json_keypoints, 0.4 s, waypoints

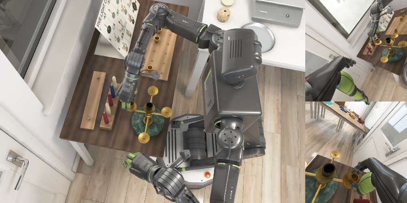R 430 -4 220, -3 4 -100, 41 91 3, 22, tips 15 28 124, 24 66 125, 6 64 125, -10 43 56, -22 42 51. L 361 324 399, 0 0 -100, -76 64 0, 96, tips 15 12 123, 21 -106 124, 4 -106 125, -13 -107 122, -28 -104 102. Base. Camera 382 533 1448, -4 -41 -91, -100 -1 5
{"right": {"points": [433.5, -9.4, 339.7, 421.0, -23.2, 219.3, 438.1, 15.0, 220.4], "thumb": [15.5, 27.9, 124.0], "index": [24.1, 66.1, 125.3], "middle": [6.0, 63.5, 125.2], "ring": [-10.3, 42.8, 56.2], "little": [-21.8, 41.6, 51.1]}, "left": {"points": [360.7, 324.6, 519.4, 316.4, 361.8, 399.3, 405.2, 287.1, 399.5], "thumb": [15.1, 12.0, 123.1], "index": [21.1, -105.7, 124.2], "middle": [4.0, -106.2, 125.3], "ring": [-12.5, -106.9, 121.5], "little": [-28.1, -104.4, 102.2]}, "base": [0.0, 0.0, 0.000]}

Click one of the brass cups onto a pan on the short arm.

{"right": {"points": [433.3, -9.4, 333.6, 423.8, -15.9, 213.5, 434.1, 7.0, 214.1], "thumb": [21.4, 72.0, 101.0], "index": [20.2, 41.0, 115.3], "middle": [5.1, 42.5, 115.2], "ring": [-10.4, 43.1, 56.1], "little": [-21.1, 40.9, 51.7]}, "left": {"points": [361.0, 324.5, 519.3, 316.7, 361.7, 399.3, 405.4, 287.0, 399.4]}}
